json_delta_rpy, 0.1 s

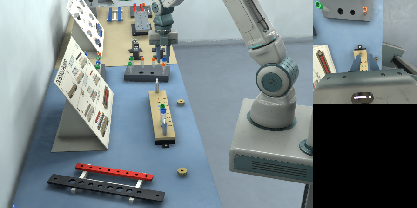R 511 -242 160, 0 -1 -100, -93 -36 0, 25. Base. Camera 64 1327 844, 26 -84 -48, -96 -29 -1

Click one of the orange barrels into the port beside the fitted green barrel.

{"arm": {"position": {"x": 6.3, "y": -22.9, "z": -2.6}}}
